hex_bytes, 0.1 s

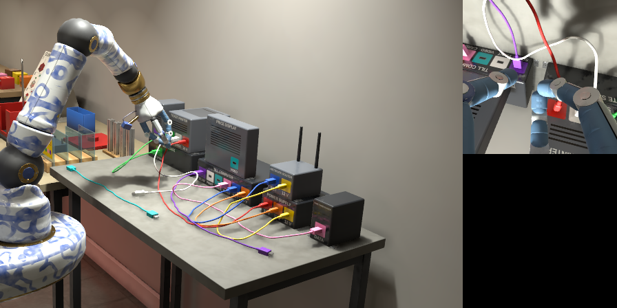R -172 518 1881, 48 86 16, -26 -3 96, 17, tips 0 -36 147, 7 2 145, -6 3 146. Base. Camera 653, 2 28 96, 100 -6 0

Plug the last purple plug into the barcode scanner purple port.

7D46DE8478477FB87EE6F800800800800800800800800800800800800
